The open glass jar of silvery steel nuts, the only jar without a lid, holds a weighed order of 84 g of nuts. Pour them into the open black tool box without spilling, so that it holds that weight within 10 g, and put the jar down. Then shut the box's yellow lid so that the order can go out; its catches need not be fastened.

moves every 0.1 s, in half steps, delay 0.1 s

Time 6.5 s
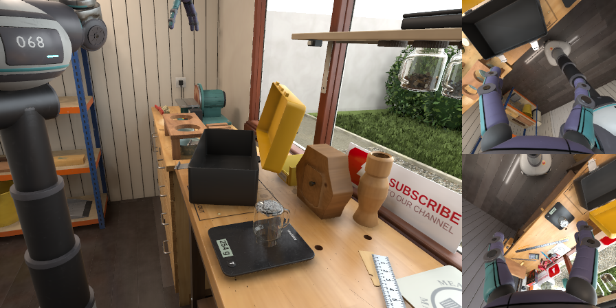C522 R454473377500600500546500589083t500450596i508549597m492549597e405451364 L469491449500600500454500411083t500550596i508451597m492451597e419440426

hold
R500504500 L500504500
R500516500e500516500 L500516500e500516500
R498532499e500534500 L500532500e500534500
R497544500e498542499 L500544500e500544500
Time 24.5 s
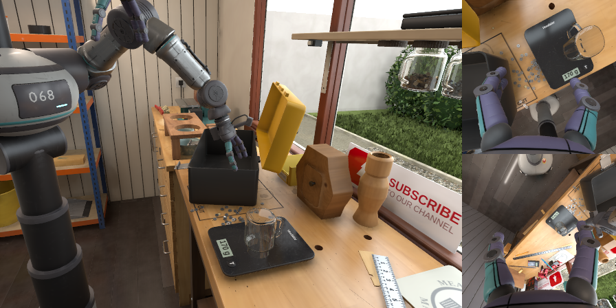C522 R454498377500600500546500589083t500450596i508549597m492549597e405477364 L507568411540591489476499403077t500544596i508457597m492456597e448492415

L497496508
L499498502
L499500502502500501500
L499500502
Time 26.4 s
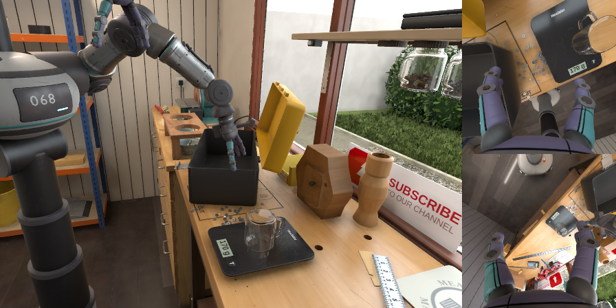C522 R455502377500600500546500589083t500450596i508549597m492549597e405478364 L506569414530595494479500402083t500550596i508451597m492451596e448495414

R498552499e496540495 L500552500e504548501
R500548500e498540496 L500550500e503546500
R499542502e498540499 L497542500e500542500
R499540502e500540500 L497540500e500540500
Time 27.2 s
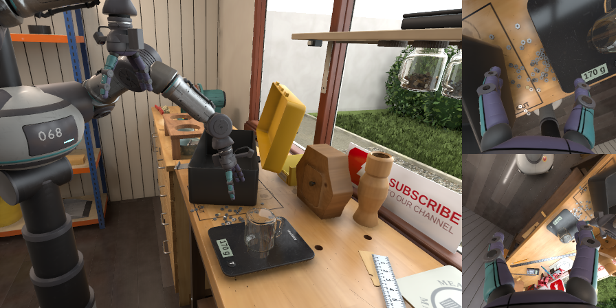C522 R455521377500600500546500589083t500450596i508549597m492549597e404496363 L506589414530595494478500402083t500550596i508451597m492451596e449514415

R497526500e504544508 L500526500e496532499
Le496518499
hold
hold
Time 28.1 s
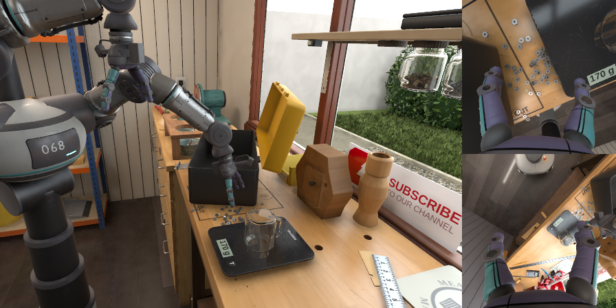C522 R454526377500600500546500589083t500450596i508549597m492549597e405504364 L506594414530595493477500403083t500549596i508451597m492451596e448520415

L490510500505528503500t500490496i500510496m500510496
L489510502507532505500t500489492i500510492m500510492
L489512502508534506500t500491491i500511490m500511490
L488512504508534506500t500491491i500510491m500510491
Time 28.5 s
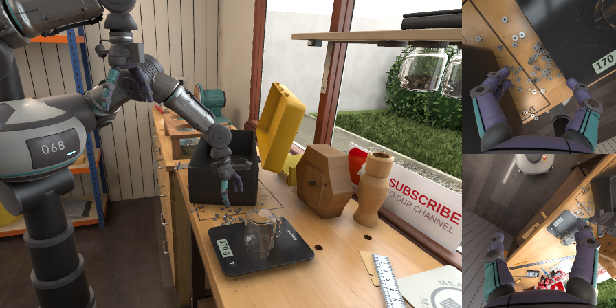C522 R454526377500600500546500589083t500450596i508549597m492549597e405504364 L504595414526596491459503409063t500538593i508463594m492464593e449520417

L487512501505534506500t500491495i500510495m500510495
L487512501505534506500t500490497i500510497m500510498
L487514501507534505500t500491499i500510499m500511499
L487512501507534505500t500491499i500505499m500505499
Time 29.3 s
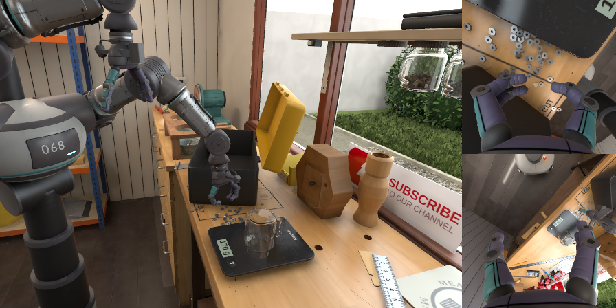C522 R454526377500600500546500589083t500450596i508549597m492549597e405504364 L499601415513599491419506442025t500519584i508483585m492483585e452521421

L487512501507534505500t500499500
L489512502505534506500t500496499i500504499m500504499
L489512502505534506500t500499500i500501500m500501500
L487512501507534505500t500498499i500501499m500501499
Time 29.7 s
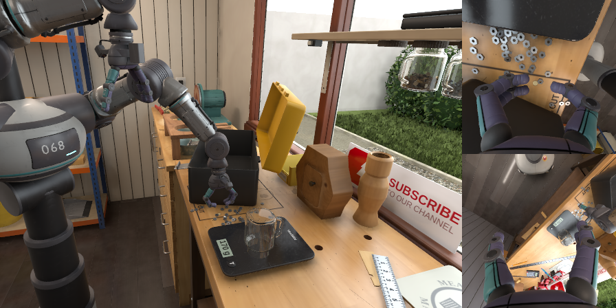C522 R454526377500600500546500589083t500450596i508549597m492549597e405504364 L496604415507600494406504466022t500518584i508485585m492485585e453522421

L487512501507534505500t500499500i500499500m500499500
L487512501507532505500
L490510500507530505500i500499501m500499501
L492508501505522503500
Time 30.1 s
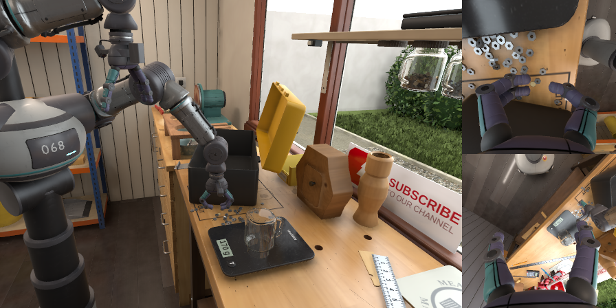C522 R454526377500600500546500589083t500450596i508549597m492549597e405504364 L493607416502600497400502491019t500516584i508486584m492486584e454524421

L494504501503514502500
hold
hold
hold
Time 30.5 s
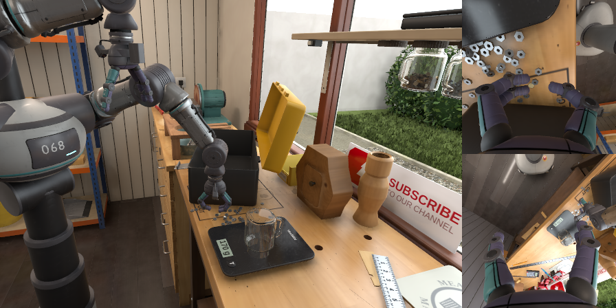C522 R454526377500600500546500589083t500450596i508549597m492549597e405504364 L492608416500600500400500503020t500516584i508485585m492485585e454525421

L500514500
L500530500
L500532500
L500526500
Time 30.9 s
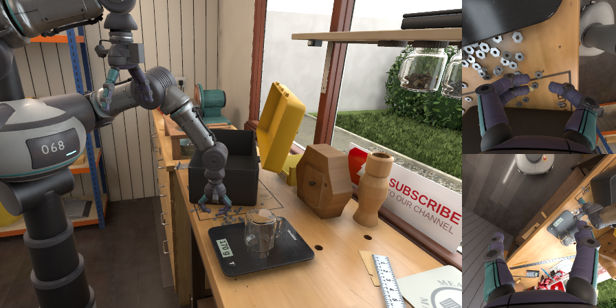C522 R454526377500600500546500589083t500450596i508549597m492549597e405504364 L492611416500600500400500503020t500516584i508485585m492485585e455527421

L498518499
L497514500
hold
hold
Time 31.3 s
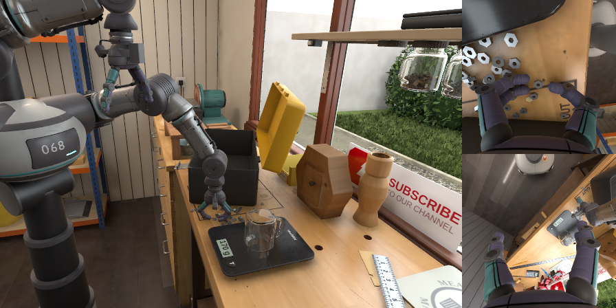C522 R454526377500600500546500589083t500450596i508549597m492549597e405504364 L492616416500600500400500503020t500516584i508485585m492485585e456530421

Lt500498500i500501500m500501500
Lt500495500i500505500m500505500
hold
hold
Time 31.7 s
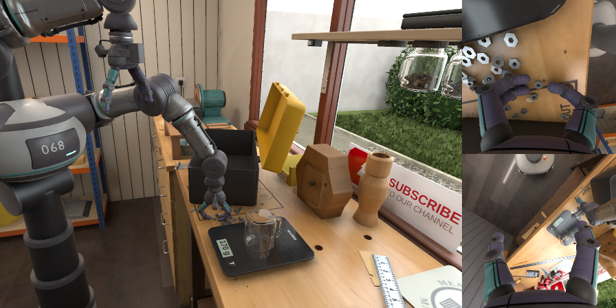C522 R454526377500600500546500589083t500450596i508549597m492549597e405504364 L492616416500600500400500503017t500514584i508486584m492486584e456530421

Lt500497501i500504501m500504501
Li500504501m500504501
Lt500497501i500504501m500504501
Lt500497500i500505500m500505500
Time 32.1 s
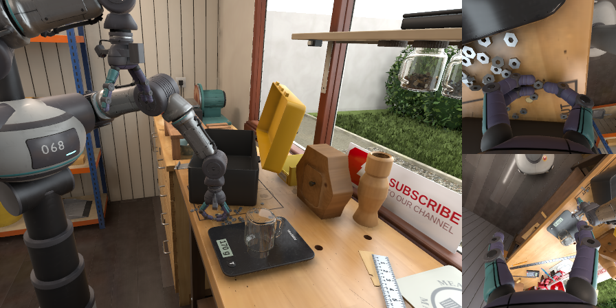C522 R454526377500600500546500589083t500450596i508549597m492549597e405504364 L492616416500600500400500503008t500510584i508491585m492491585e456530421

Lt500496500i500505500m500505500
Lt500496500i500505500m500505500
Lt500496500i500505500m500505500
Lt500499500i500505500m500505500
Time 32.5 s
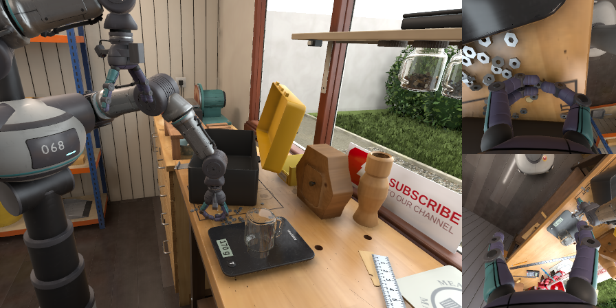C522 R454526377500600500546500589083t500450596i508549597m492549597e405504364 L492615416500600500400500503001t500507584i508495585m492495585e456530421

Lt500501500i500505500m500506500
Li500506499m500506499
Lt500497498i500502498m500502498
Lt500493496i500503497m500502497
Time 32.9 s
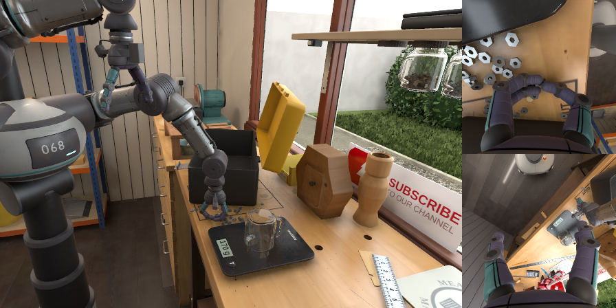C522 R454526377500600500546500589083t500450596i508549597m492549597e405504364 L492615416500600500400500503000t500509585i508498586m492498586e456530421

Lt500493497
Lm500503498
hold
hold
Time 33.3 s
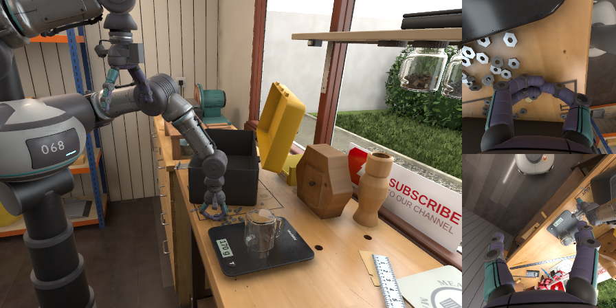C522 R454526377500600500546500589083t500450596i508549597m492549597e405504364 L492616416500600500400500503000t500507584i508500583m492498584e456530421

L500494500i500501500
L500486500i500501500m500501500e495492494
L500482500i500501500m500501500
L500480500
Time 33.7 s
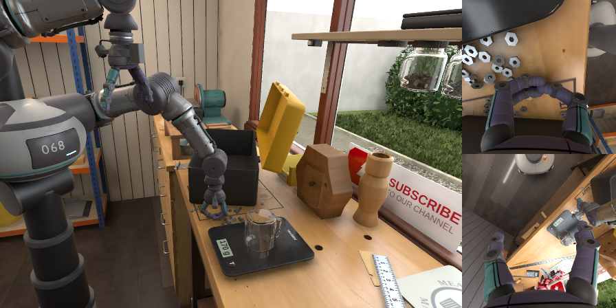C522 R454526377500600500546500589083t500450596i508549597m492549597e405504364 L492614416500600500400500503000t500504582i508501583m492500583e456529420

L500476500
L500472500t500498499
L499480502
hold
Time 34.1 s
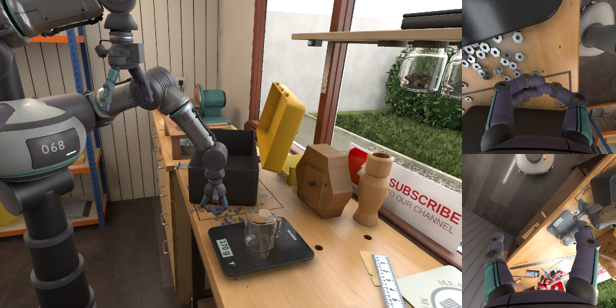C522 R454526377500600500546500589083t500450596i508549597m492549597e405504364 L492609416500600500400500503000t500504582i508501583m492500583e454526420

Lt500499500i500500501m500501500
hold
Lt500500501m500500501
Lt500504505i500496503m500496505
Lt500517512i500480513m500480513
Lt500534514i500464515m500466515
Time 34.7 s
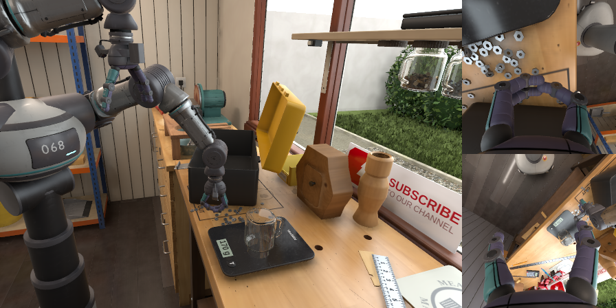C522 R454526377500600500546500589083t500450596i508549597m492549597e405504364 L492608416500600500400500503000t500504584i508500585m492499585e454525420

Lt500539508i500459509m500456507
Lt500529502i500470501
Li500483497
Lt500508498i500491498
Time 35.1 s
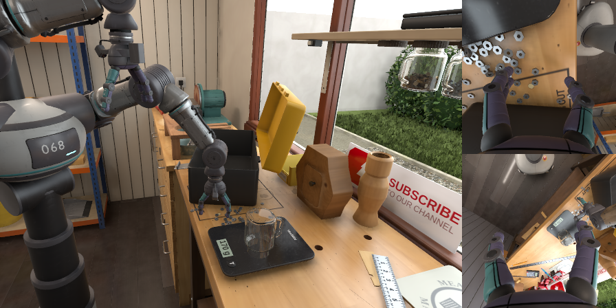C522 R454526377500600500546500589083t500450596i508549597m492549597e405504364 L492608416500600500400500503072t500542598i508460599m492458599e454525420

Lm500497499
L500500500500504500500t500500499i500500499m500501500
L504502498500516500500t500495500i500506500m500505500
L508502499500524500500t500492500i500509500m500509500
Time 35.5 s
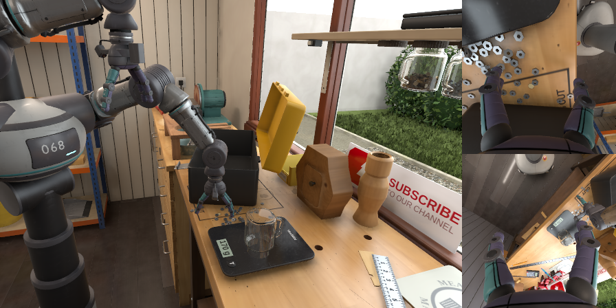C522 R454526377500600500546500589083t500450596i508549597m492549597e405504364 L492608416500600500400500504083t500549596i508452597m492452597e454525420

L506502502500518500500t500490500i500510500m500510500
Lt500490499i500510499m500511499
Lt500492499i500510499m500511499
Lt500494500i500510500m500511500
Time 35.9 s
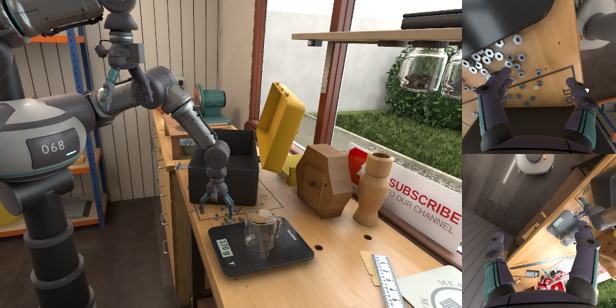C522 R454526377500600500546500589083t500450596i508549597m492549597e405504364 L493609416500600500401500516064t500538596i508464597m492463597e455526421

Lt500495500i500511500m500511500
Lt500494500i500512500m500512500
Lt500493500i500512500m500512500
Lt500492500i500512500m500512500
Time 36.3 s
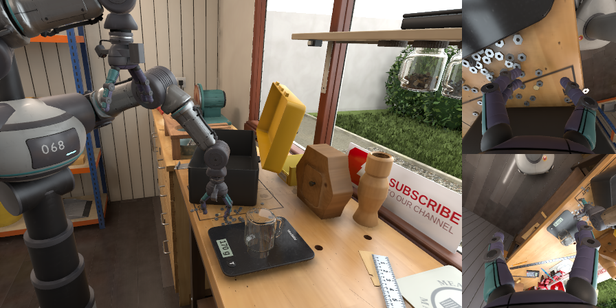C522 R454526377500600500546500589083t500450596i508549597m492549597e405504364 L493609416500600500401500516044t500531596i508476597m492476597e455526421

Lt500492500i500505500m500505500
Lt500491500i500505500m500505500
Lt500490500
Lt500497499i500504499m500503499
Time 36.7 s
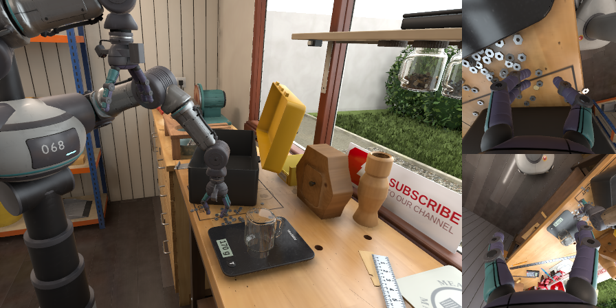C522 R454526377500600500546500589083t500450596i508549597m492549597e405504364 L493609416500600500401500516025t500522596i508485597m492485597e455526421

Lt500489496i500510497m500510497
Lt500498500i500501500m500501500
Lt500497500i500502500m500501500
Lt500489496i500507497m500507497
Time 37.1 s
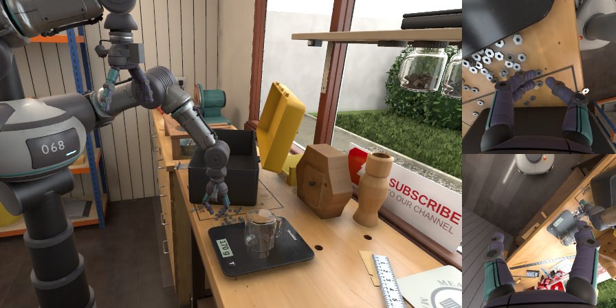C522 R454526377500600500546500589083t500450596i508549597m492549597e405504364 L493609416500600500401500516009t500512594i508492595m492492595e455526421

Lt500500501i500497501m500497501
L498504499
L498512499500496500500
L500518500
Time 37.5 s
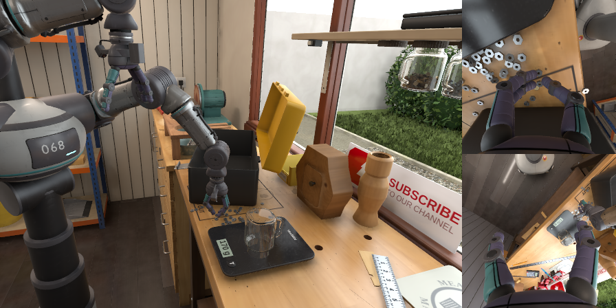C522 R454526377500600500546500589083t500450596i508549597m492549597e405504364 L493609416500600500401500516008t500510595i508491596m492491596e455526421

L500520500
L500514500
Li500499500
hold
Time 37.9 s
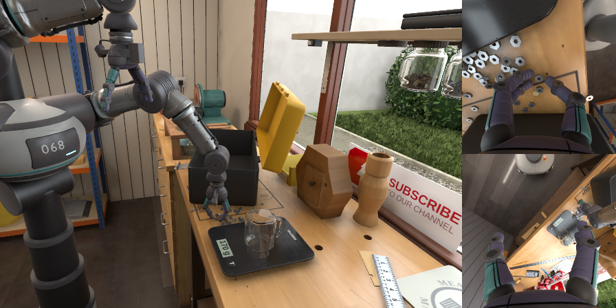C522 R454526377500600500546500589083t500450596i508549597m492549597e405504364 L493612416500600500401500514013t500513596i508489597m492488597e456529421

hold
Lt500497500i500502500m500502500
Lt500496500i500504500m500504500
hold
Lt500495500i500504500m500504500
L500508500i500504500m500504500
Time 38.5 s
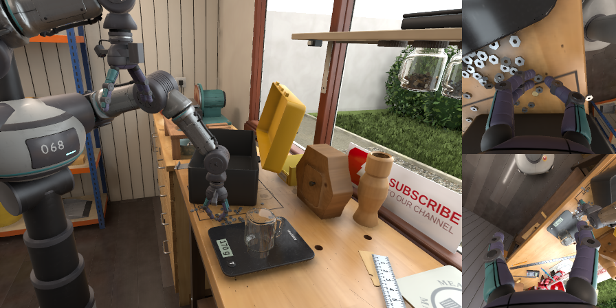C522 R454526377500600500546500589083t500450596i508549597m492549597e405504364 L493612416500600500401500514010t500512596i508491596m492491596e456529421

Lt500495500i500504500m500504500
Lt500495500i500504500m500504500
Lt500495500i500504500m500504500
L503508500t500494500i500504500m500505500
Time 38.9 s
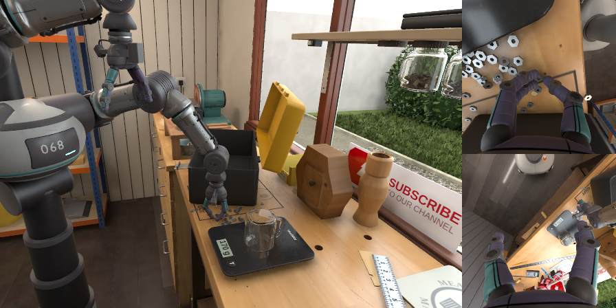C522 R454526377500600500546500589083t500450596i508549597m492549597e405504364 L493612416500600500401500514005t500511596i508495597m492494597e456529421

Li500505500m500505500
Lt500493499i500505500m500505500
Lt500492499m500505500
hold
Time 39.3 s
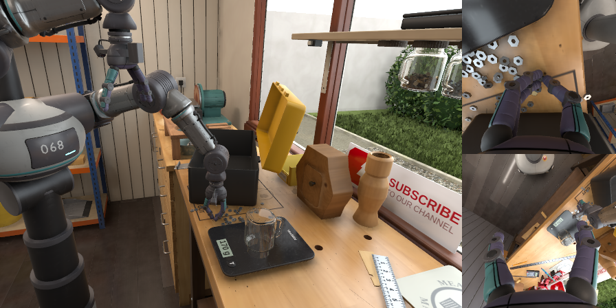C522 R454526377500600500546500589083t500450596i508549597m492549597e405504364 L493612416500600500401500514000t500510597i508499597m492499597e456528421

Lt500491498
Lt500491498i500503499
L503508500t500491498
L503502500t500491498
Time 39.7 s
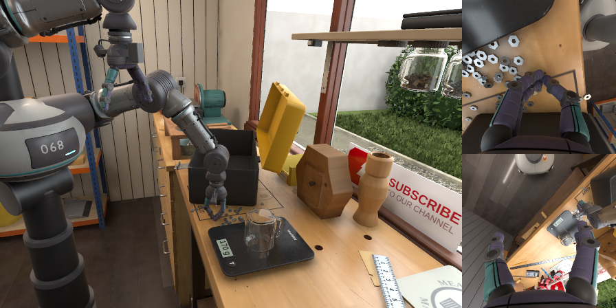C522 R454526377500600500546500589083t500450596i508549597m492549597e405504364 L493612416500600500401500514000t500509598i508500598m492500598e456528421

L503494500t500493497i500504499m500505498
L500486500t500491495i500507497m500508496
L499480502t500492495
L499474502
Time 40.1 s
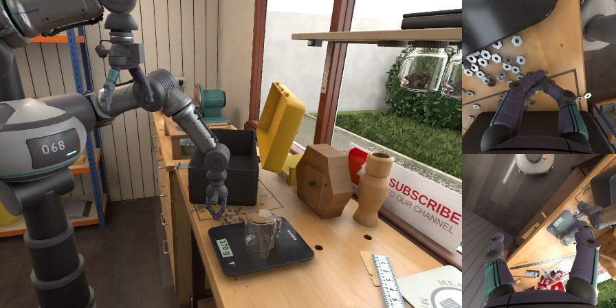C522 R455526377500600500546500589083t500450596i508549597m492549597e405504364 L493611416500600500401500514000t500504597i508502597m492502598e456527421

L500472500
hold
L500494500
hold
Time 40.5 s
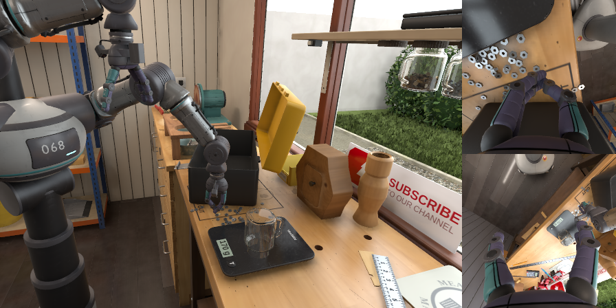C522 R454526377500600500546500589083t500450596i508549597m492549597e405504364 L493606416500600500401500514000t500503596i508503597m492503597e454524421

Lt500500501i500496500m500496500
Lt500500501
Lt500501500i500495500m500496500
Lt500504499i500493500m500494500
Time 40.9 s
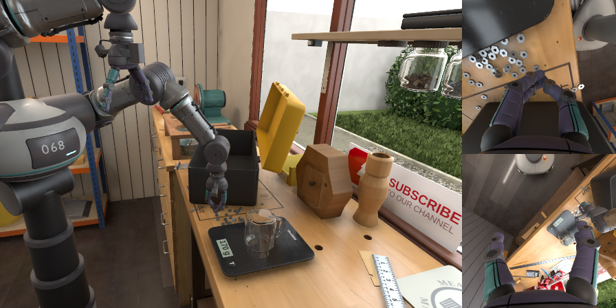C522 R454526377500600500546500589083t500450596i508549597m492549597e405504364 L493606416500600500401500514000t500504597i508501597m492501597e454524421

Lt500508500i500490500m500490500
Lt500509500i500490500m500490500
Lt500506500
hold
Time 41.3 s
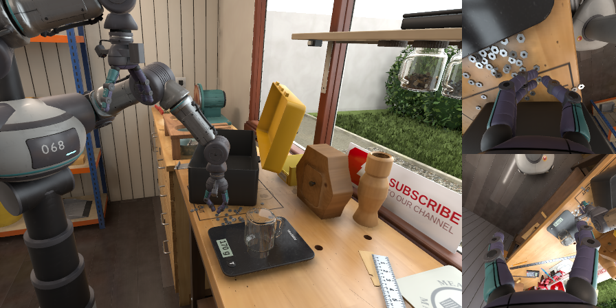C522 R454526377500600500546500589083t500450596i508549597m492549597e405504364 L493606416500600500401500514007t500510596i508492597m492492597e454524421

hold
hold
L501506498500498500500
L504520498
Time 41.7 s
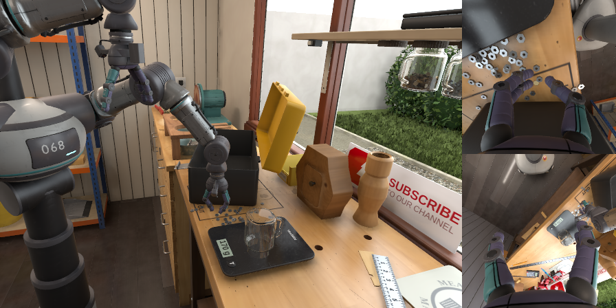C522 R454526377500600500546500589083t500450596i508549597m492549597e405504364 L493606416500600500401500514014t500513596i508488597m492488597e454524421

L506526499
L503524500
L500518500
L500512500
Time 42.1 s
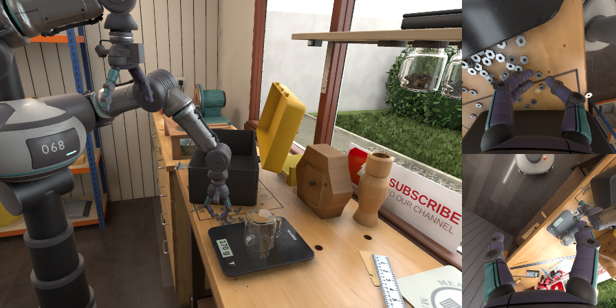C522 R454526377500600500546500589083t500450596i508549597m492549597e405504364 L494611415500600500401500513014t500513596i508488597m492488597e456528421

L500506500
hold
Lm500499500
hold
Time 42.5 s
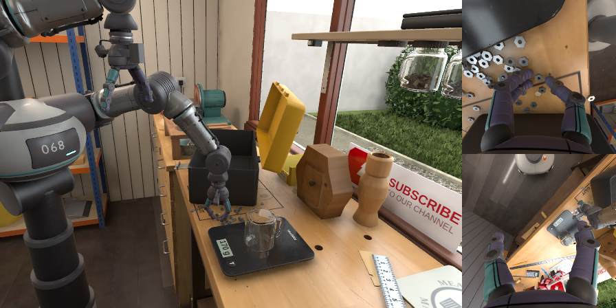C522 R454526377500600500546500589083t500450596i508549597m492549597e405504364 L494612415500600500401500513014t500513596i508488597m492488597e456529421

hold
Lt500498500i500502500m500502500
Lt500495500i500505500m500505500
hold
Lt500489495i500509497m500509497
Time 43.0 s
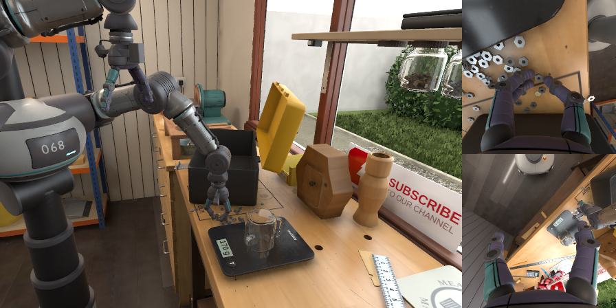C522 R454526377500600500546500589083t500450596i508549597m492549597e405504364 L494612415500600500401500513011t500511596i508489597m492489597e456529421

Lt500480488i500516492m500516492
Lt500479485i500517490m500517490
Lt500488493i500511495m500511495
Lt500510506i500493504m500493504
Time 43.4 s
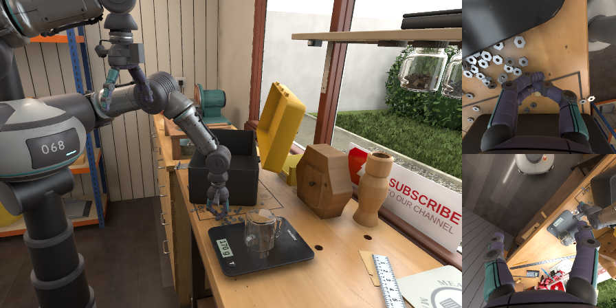C522 R454526377500600500546500589083t500450596i508549597m492549597e405504364 L494612415500600500401500513000t500498590i508500593m492500593e456529421

hold
hold
Lt500508504
Lt500507503
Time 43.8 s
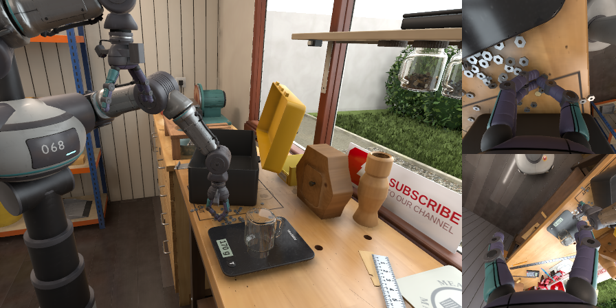C522 R454526377500600500546500589083t500450596i508549597m492549597e405504364 L494612415500600500401500513000t500503594i508494597m492494597e456529421

L499498502t500507503
hold
Lt500505502
hold
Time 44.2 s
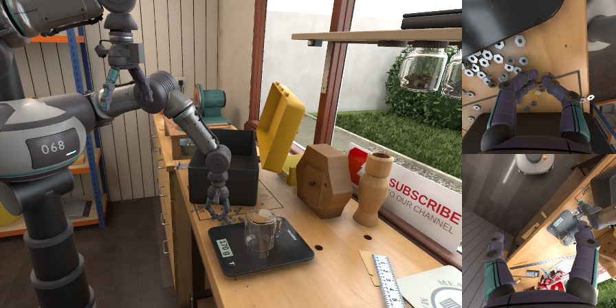C522 R454526377500600500546500589083t500450596i508549597m492549597e405504364 L494612416500600500401500513004t500509597i508493597m492493597e456529421

L500496500
L500488500
L500480500t500501500
L500478500t500498499
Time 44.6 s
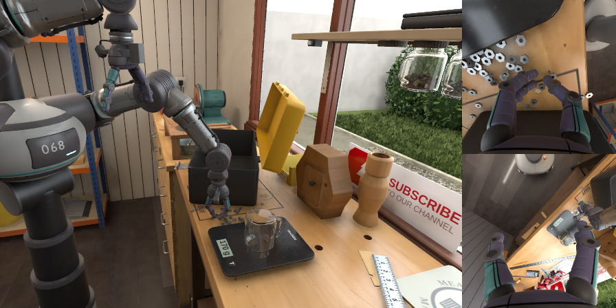C522 R454526377500600500546500589083t500450596i508549597m492549597e405504364 L494610416500600500401500513006t500511597i508493597m492493597e456528421

L500482500t500497499
L500490500t500497499
hold
hold
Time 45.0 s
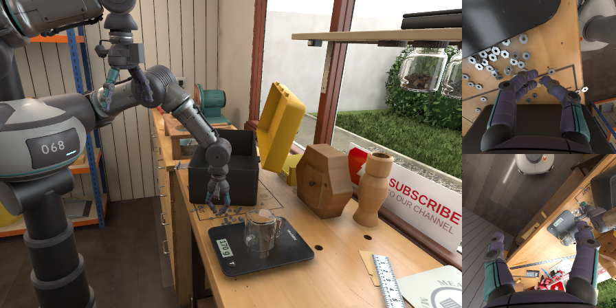C522 R454526377500600500546500589083t500450596i508549597m492549597e405504364 L494607416500600500401500513003t500508596i508493597m492493597e455526422

hold
Lt500507502i500493502m500493502
Lt500521504i500479504m500479504
Lt500533502i500467502m500467502
Lt500535498i500467499m500467499
Li500475496m500475496
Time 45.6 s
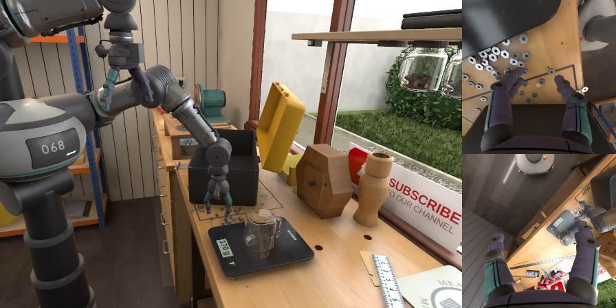C522 R454526377500600500546500589083t500450596i508549597m492549597e405504364 L494607416500600500401500513050t500531600i508470601m492470601e455526422

hold
Lt500505498
Li500497499m500497499
L497498500t500499499i500501499m500501499
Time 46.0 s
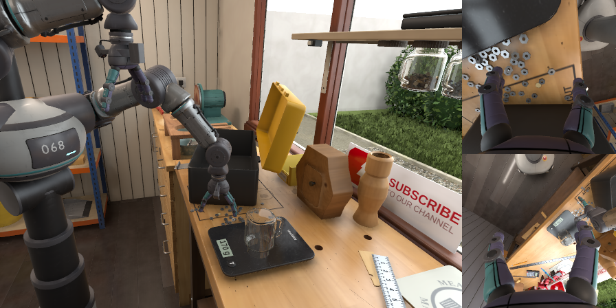C522 R454526377500600500546500589083t500450596i508549597m492549597e405504364 L494607416500600500401500513083t500549596i508452597m492452597e455526422

L497500500500506500500t500495500i500505500m500505500
L496500499500514500500t500492499i500508499m500508499
L493502500500522500500t500490495i500510495m500510495
L490502500500530500500t500489492i500511492m500511492
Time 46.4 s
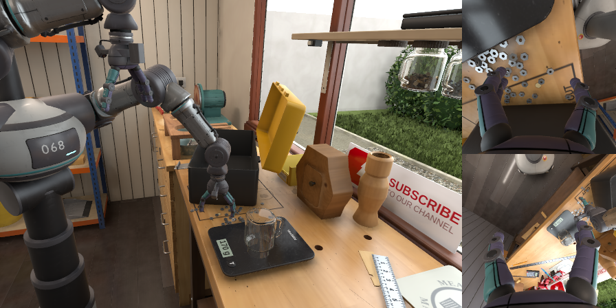C522 R454526377500600500546500589083t500450596i508549597m492549597e405504364 L494607416500600500402500520074t500543596i508458597m492458597e455525422

L490502500500536500500t500491491i500511490m500511490
L490504500500538500500t500492491i500510491m500510491
L488504499500538500500t500491495i500510495m500510495
L488504499500538500500t500491497i500510497m500510497
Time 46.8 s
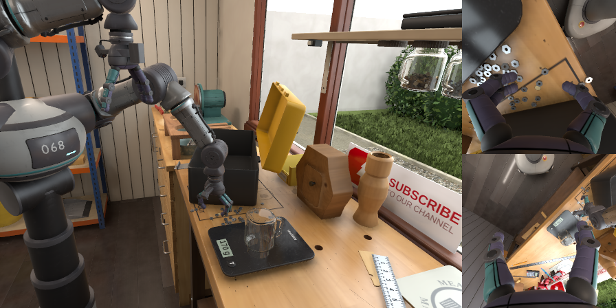C522 R454526377500600500546500589083t500450596i508549597m492549597e405504364 L492608416500600500411500546047t500531586i508473586m492473586e455524423

L490504500500536500500t500491499i500510499m500510499
L492502501500532500500t500491500i500510500m500510500
L492502501500524500500t500492500i500505500m500505500
L494500501500516500500t500492500i500505500m500505500
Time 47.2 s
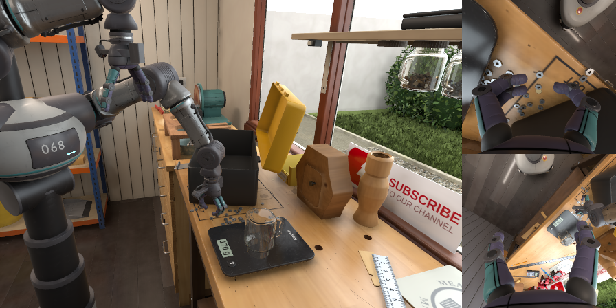C522 R454526377500600500546500589083t500450596i508549597m492549597e405504364 L490609416500600500426500567025t500520584i508484585m492484585e456523425

Lt500500498i500503498m500503498
L498500499t500504500i500502500m500502500
Lt500502500
Lt500496501
